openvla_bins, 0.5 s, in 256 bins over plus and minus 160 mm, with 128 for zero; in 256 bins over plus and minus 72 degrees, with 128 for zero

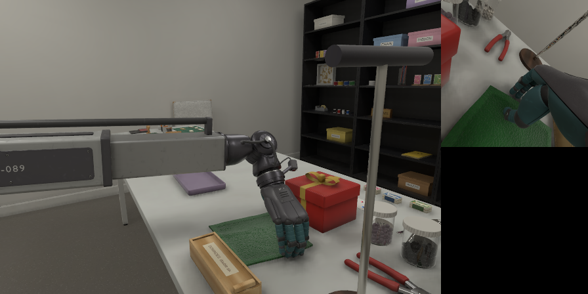R 159 217 629, 5 97 23, 38 19 -90, 29, tips 15 26 122, 21 70 123, 4 70 123, -12 71 120, -27 72 107. Camera 379, -4 -97 -23

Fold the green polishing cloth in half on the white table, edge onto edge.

128 128 128 128 128 128 47 128 134 128 128 122 128 128 123 128 128 123 128 128 122 128
